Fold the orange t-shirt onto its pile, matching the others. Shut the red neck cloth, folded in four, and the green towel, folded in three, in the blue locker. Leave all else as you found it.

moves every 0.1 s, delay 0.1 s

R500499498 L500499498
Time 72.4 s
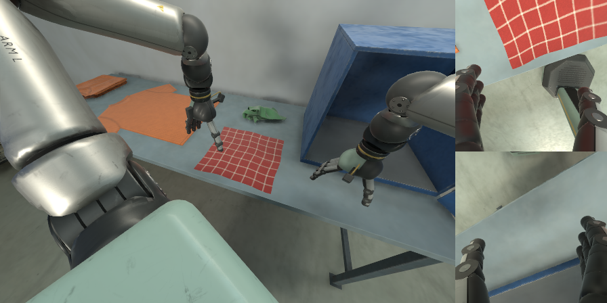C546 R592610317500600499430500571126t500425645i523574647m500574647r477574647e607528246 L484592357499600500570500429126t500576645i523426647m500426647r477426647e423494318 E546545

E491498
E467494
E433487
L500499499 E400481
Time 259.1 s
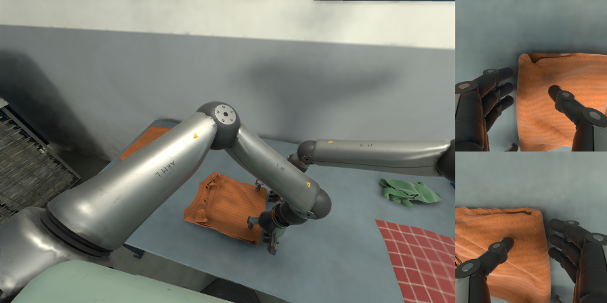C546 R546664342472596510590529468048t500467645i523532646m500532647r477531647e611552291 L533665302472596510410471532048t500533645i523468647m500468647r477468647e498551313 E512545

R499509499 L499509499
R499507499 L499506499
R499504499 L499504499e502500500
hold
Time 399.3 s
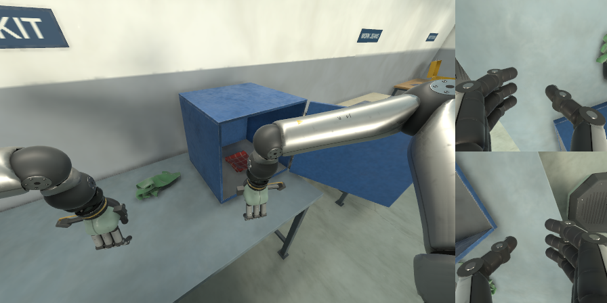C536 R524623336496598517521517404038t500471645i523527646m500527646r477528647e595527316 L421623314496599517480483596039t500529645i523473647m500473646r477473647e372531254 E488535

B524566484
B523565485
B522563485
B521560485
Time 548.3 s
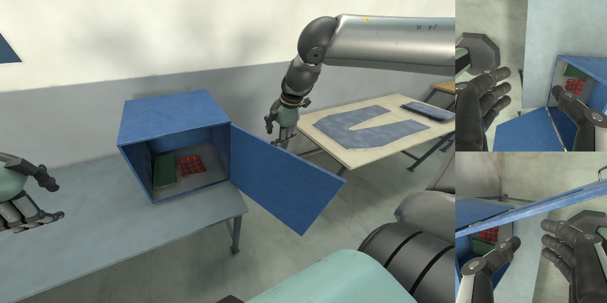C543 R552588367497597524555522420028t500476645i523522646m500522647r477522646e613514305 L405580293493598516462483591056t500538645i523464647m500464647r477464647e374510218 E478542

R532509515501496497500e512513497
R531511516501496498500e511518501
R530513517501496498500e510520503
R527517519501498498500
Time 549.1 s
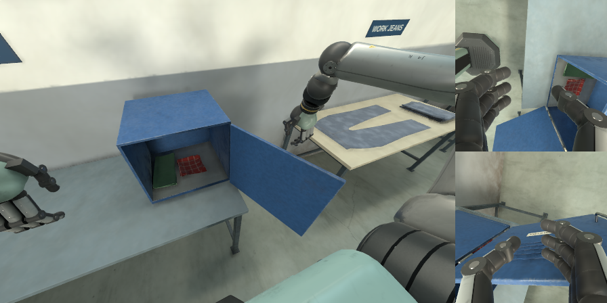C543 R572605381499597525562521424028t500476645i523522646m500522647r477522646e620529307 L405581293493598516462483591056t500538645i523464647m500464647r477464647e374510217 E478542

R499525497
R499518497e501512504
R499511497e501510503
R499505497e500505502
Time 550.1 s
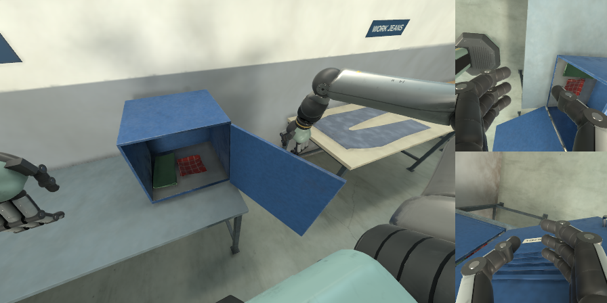C543 R571614380499597526562521424028t500476645i523522646m500522647r477522646e621535308 L405580293493598516462483591056t500538645i523464647m500464647r477464647e374510217 E478542

hold
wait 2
R498499497
R497500496
R495500494
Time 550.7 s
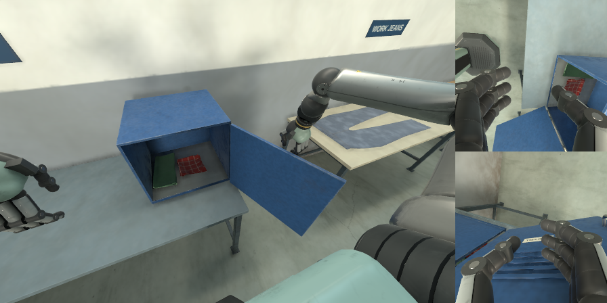C543 R570614379499597526562521424028t500476645i523522646m500522647r477522646e621535308 L405580293493598516462483591056t500538645i523464647m500464647r477464647e374510217 E478542

R493500492
R491499490
R490499490500501500500
R491499489500502501500
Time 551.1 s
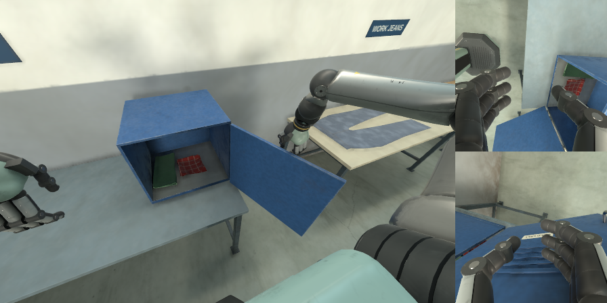C543 R567614376499597526561521424028t500476645i523522646m500522647r477522646e621535308 L405580293493598516462483591056t500538645i523464647m500464647r477464647e374510217 E478542

R492499489500503501500
R492499488500504501500
R492499487500505501500
R492499487500505502500
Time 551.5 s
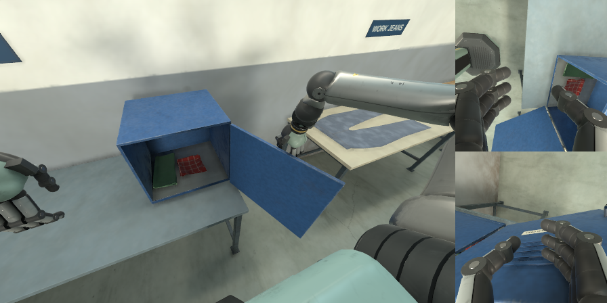C543 R563614372499597526556522420028t500476645i523522646m500522647r477522646e621535308 L405580293493598516462483591056t500538645i523464647m500464647r477464647e374510217 E478542

R491499488500505502500
R491499488500505502500r500501500
R491499488500504501500
R491499489500504501500
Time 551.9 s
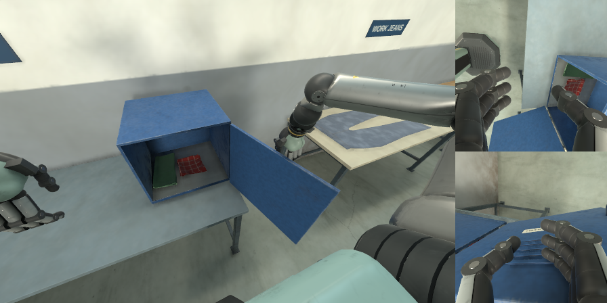C543 R560614368498597526551523417028t500476645i523522646m500522647r477522646e621535308 L405580293493598516462483591056t500538645i523464647m500464647r477464647e374510217 E478542

R490499489500505502500
R490499489500505502500
R490499489501504501500
R490499489501504501500e493493504
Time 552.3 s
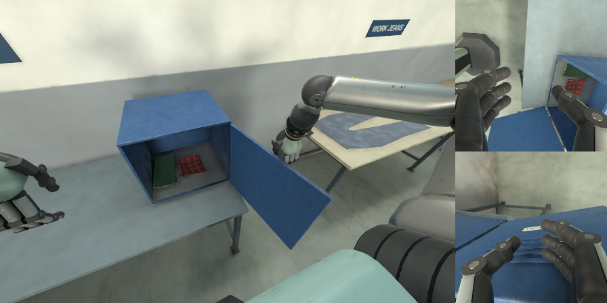C543 R556615363498596526544525414028t500476645i523522646m500522647r477522646e620534309 L405580293493598516462483591056t500538645i523464647m500464647r477464647e374510217 E478542

R489499490500505502500
R489498490500505502500
R490499490500504501500
R490499491500504501500
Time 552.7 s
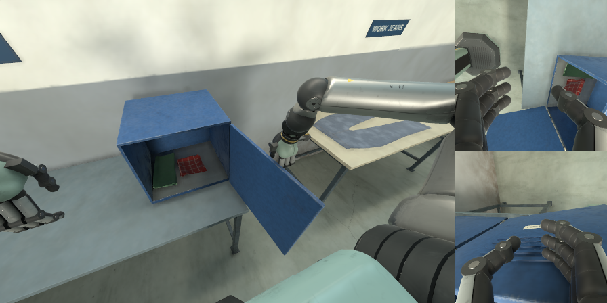C543 R551614359497596526537526411028t500476645i523522646m500522647r477522646e618532310 L405580293493598516462483591056t500538645i523464647m500464647r477464647e374510218 E478542

R489499491500505502500
R490499492500504502500
R492499493500503501500r500500501
R495499495
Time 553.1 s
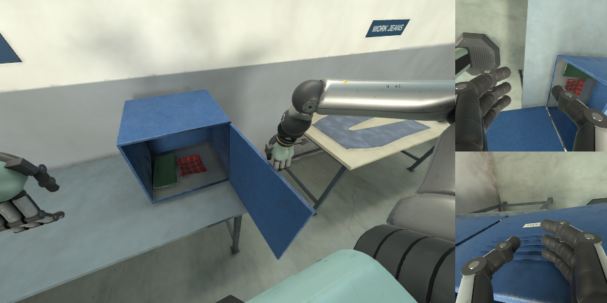C543 R547615357497596526532526409028t500476645i523522646m500522647r477522647e616531311 L405580293493598516462483591056t500538645i523464647m500464647r477464647e374510217 E478542

R497499497500502500500
R498499498
hold
Rr500499499
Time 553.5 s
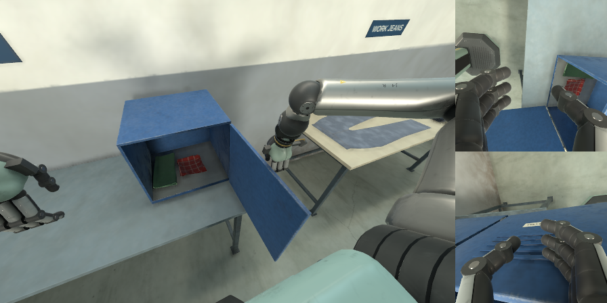C543 R546615356497596526530526408028t500476645i523522646m500522647r477522647e615530312 L405580293493598516462483591056t500538645i523464647m500464647r477464647e374510218 E478542

hold
R500499498
R497499497501501501500
R494498495501502501500
R490498492500504501500
R487499490500505502500
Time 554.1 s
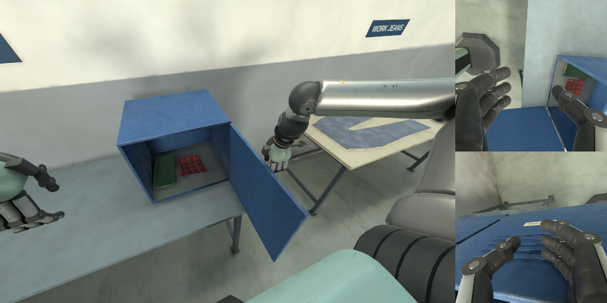C543 R544614355496596527527527408028t500476645i523522646m500522647r477521646e614529313 L405580293493598516462483591056t500538645i523464647m500464647r477464647e374510217 E478542

R483499489500507503500e487490507
R481498488500508503500r500501500
R480498489500508502500
R479499490500507503500
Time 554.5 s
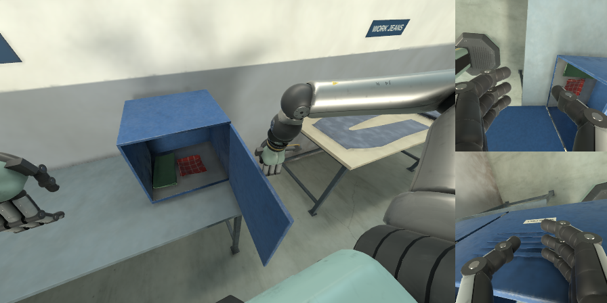C543 R536614350496596528515528405028t500476645i523522646m500522647r477522646e608525316 L405580293493598516462483591056t500538645i523464647m500464647r477464647e374510218 E478542

R479499491500507503500
R479499491500508503500
R479499492500508503500
R479499493500508503500
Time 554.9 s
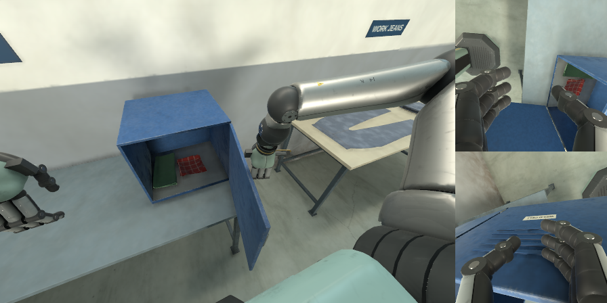C543 R527614347494596528503528404028t500476645i523522646m500522647r477522647e600522320 L405580293493598516462483591056t500538645i523464647m500464647r477464647e374510217 E478542

R479499493500508503500r500501500e476489508
R478498494500507503500e476490508
R478498496500507503500
R478499496499508503500
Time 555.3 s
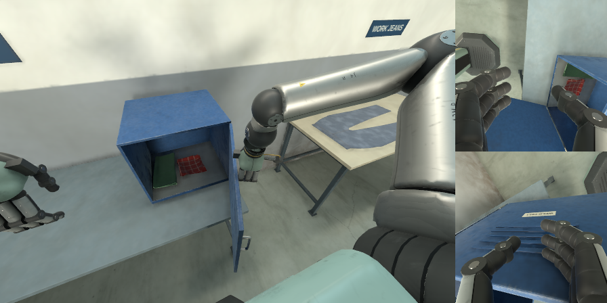C543 R519614345494596529492528404028t500476645i523522646m500522647r477522646e590519324 L405580293493598516462483591056t500538645i523464647m500464647r477464647e375510218 E478542

R479500497499508503500
R479499498500507503500
R478499498500508503500
R479499499500508503500
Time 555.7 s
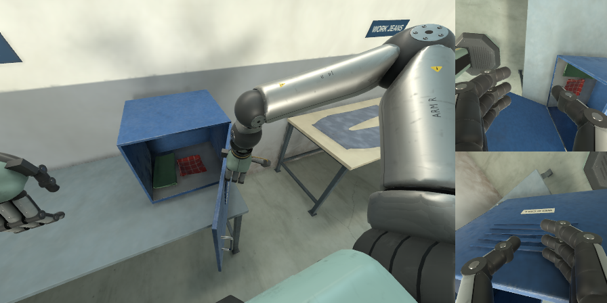C543 R509614345493595529480527406028t500476645i523522646m500522647r477522646e580518327 L405581293493598516462483591056t500538645i523464647m500464647r477464647e375510217 E478542

R478499500500508503500
R479499500499507503500e479497503
R479499501499507504500
R479498502500508503500
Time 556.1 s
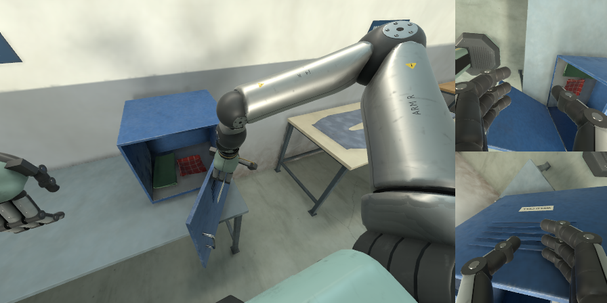C543 R499614345492595529466525409028t500476645i523522646m500522647r477522646e572516329 L405580293493598516462483591056t500538645i523464647m500464647r477464647e375510217 E478542

R479498503500508503500
R479499504500508503500
R480500505500508503500r500500501
R480499505500507504500
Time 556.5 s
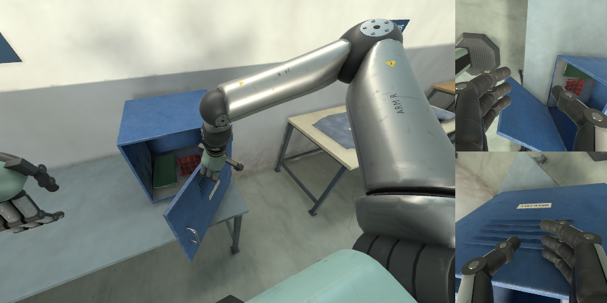C543 R489614348492595530454523414028t500476645i523522646m500522647r477522646e562517330 L405580293493598516462483591056t500538645i523464647m500464647r477464647e375509217 E478542

R481499506500507504500
R481499506500508503500
R481499507500508503500
R481499508500508504500
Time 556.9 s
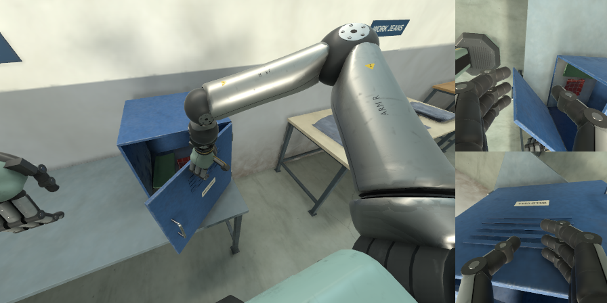C543 R481614350491595530445521419028t500476645i523522646m500522647r477522647e555518331 L405580293493598516462483591056t500538645i523464647m500464647r477464647e375509217 E478542

R481499509499508504500r500500499
R482499510499507503500
R483499510500507503500r500501499e483502499
R483499511500508504500
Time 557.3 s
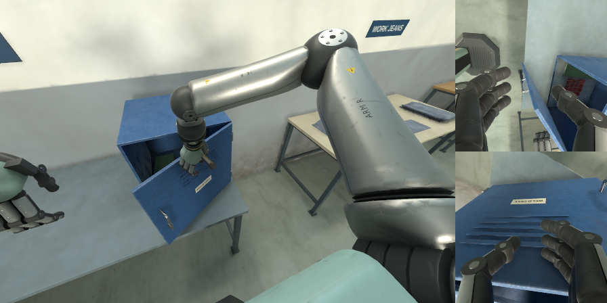C543 R472614355490595530434516427028t500476645i523522646m500522647r477521646e548520331 L405580293493598516462483591056t500538645i523464647m500464647r477464647e375509217 E478542

R483498512500508504500
R484499512500508503500
R485499513500507503500r500501501
R485499513500507504500r500501501
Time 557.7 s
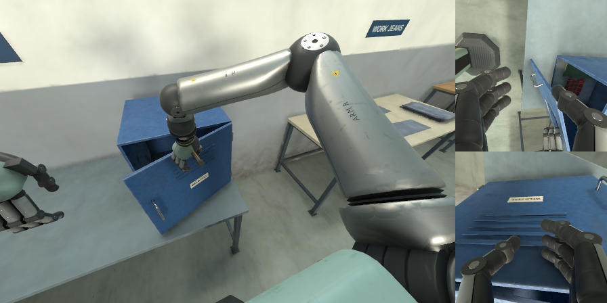C543 R464614361489595531425513435028t500476645i523522646m500522647r477522646e542522331 L405580293493598516462483591056t500538645i523464647m500464647r477464647e375509217 E478542

R485499514500508504500
R486499515499508503500
R487499515499508503500
R488499515500507503500
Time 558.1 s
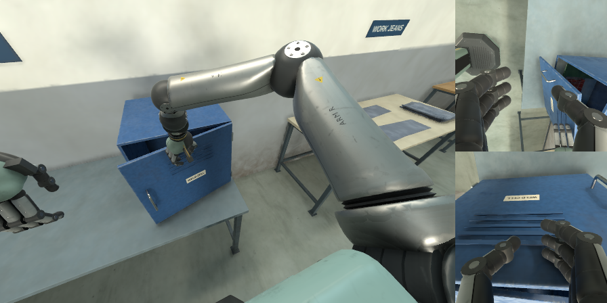C543 R457614368489595531417508445028t500476645i523522646m500522647r477522647e535525331 L405580293493598516462483591056t500538645i523464647m500464647r477464647e375509217 E478542

R489499513500506503500
R492499511500506503500
R495499508500504502500r500501500
R498499505500502501500
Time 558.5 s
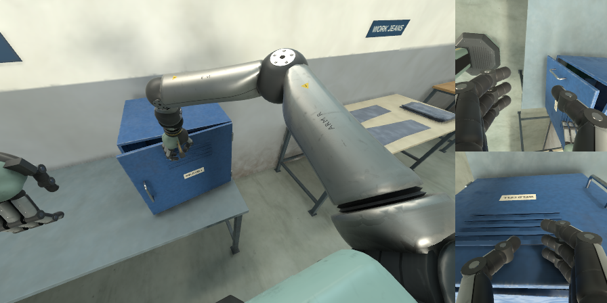C543 R453614372488594531413505451028t500476645i523522646m500522647r477522647e531527330 L405580293493598516462483591056t500538645i523464647m500464647r477464647e375509217 E478542

R500499502501501501500
hold
hold
hold
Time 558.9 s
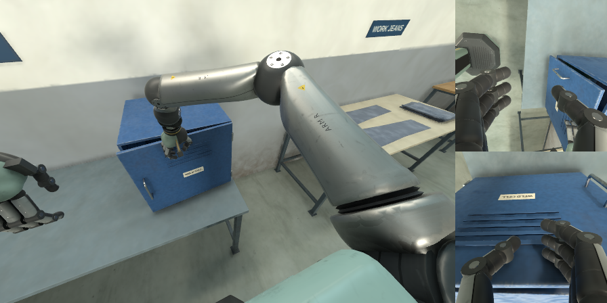C543 R452614373488594532412505453028t500476645i523522646m500522647r477522647e531528330 L405580293493598516462483591056t500538645i523464647m500464647r477464647e375509217 E478542

hold
R503500500
R504500500
hold
hold
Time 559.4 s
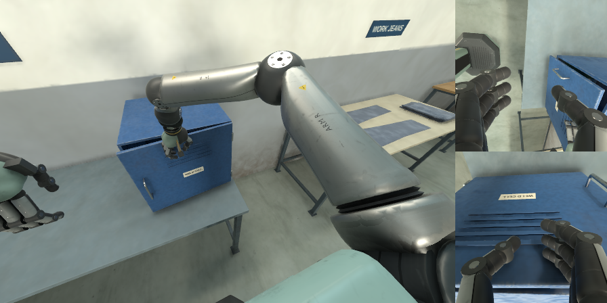C543 R453614374488594532412505452028t500476645i523522646m500522647r477523647e531528330 L405580293493598516462483591056t500538645i523464647m500464647r477464647e375509217 E478542

Rr500499500
hold
R501499500
R500499502
R500499503
R500499503
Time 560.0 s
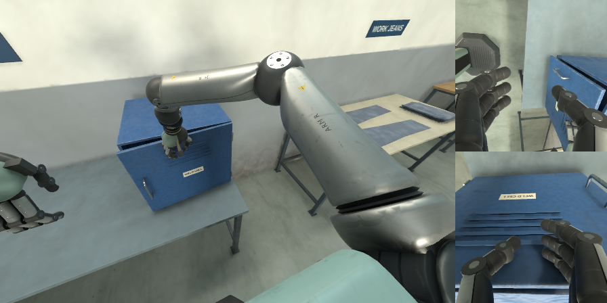C543 R452614375488594532412505452028t500476645i523522646m500522647r477522647e530528330 L405580293493598516462483591056t500538645i523464647m500464647r477464647e375509217 E478542

R500499503e494499498
R500499503
R499499503
R500499503
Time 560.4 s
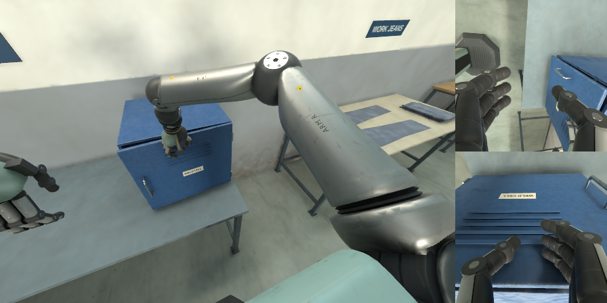C543 R451614376488594532412505452028t500476645i523522646m500522647r477522647e529528330 L405580293493598516462483591056t500538645i523464647m500464647r477464647e375510217 E478542

R500499504
R500499504
R500499503
R500500502
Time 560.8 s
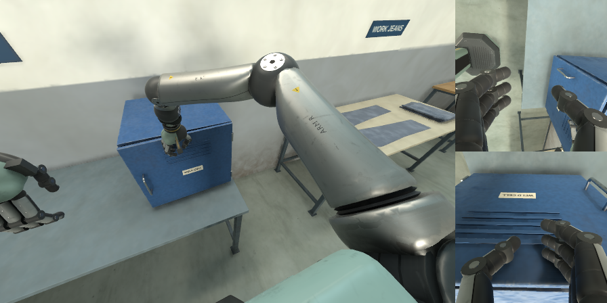C543 R451614378488594532412505453028t500476645i523522646m500522647r477522647e528528329 L405581293493598516462483591056t500538645i523464647m500464647r477464647e375510217 E478542

R500500502
R500499502
R500499503
R500499503
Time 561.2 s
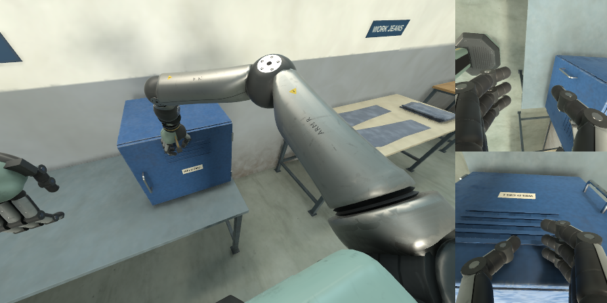C543 R450614379488594532412505452028t500476645i523522646m500522647r477522647e526529329 L405580293493598516462483591056t500538645i523464647m500464647r477464647e375510217 E478542

R500499503
R500499503
R499499505
R499499507
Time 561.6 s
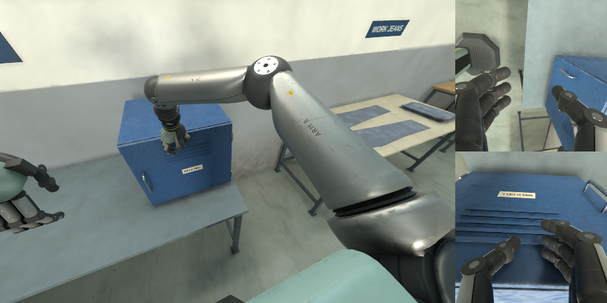C542 R449614380488594531412505452028t500476645i523522646m500522647r477521646e525530329 L405580293493598516462482591056t500538645i523464647m500464647r477464647e375510218 E478542

R502500500500500500500
R502499500r500501501
hold
hold
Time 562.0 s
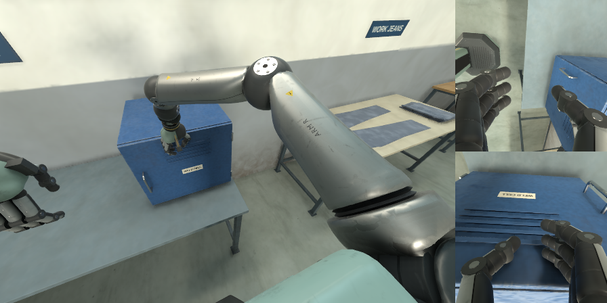C543 R450614380488594531413505451028t500476645i523522646m500522647r477521646e525529329 L405581293493598516462483591056t500538645i523464647m500464647r477464647e375509218 E478542

R502498500501501501500
hold
Rt500498500i500502500m500502500r500503500 Lt500502500i500498500m500498500r500498500
R503498496500501500500t500495500i500506500m500506500r500507500 Lt500505500i500494500m500494500r500495500
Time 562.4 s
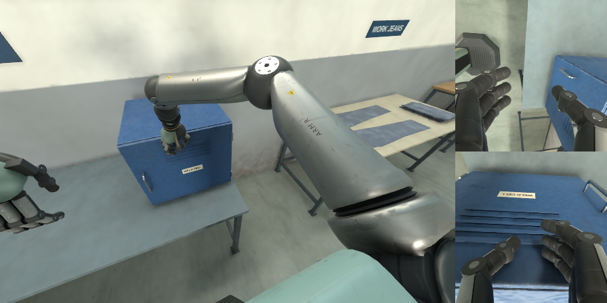C543 R449614380488594531412504452029t500476645i523522646m500522647r477522647e526529329 L405580293493598516462483591056t500538645i523464647m500464647r477464647e375510218 E478542

R506497491t500491500i500509500m500509500r500512499 Lt500509500i500491500m500491500r500491500
R510497484t500489500i500511500m500511500r500512500 Lt500511500i500489500m500489500r500489500
R513496479t500488500i500512500m500511500r500511500 Lt500512500i500489500m500488500r500488500
R516496476500497499500t500488500i500512500m500512500r500510500 Lt500512500i500488500m500488500r500488500
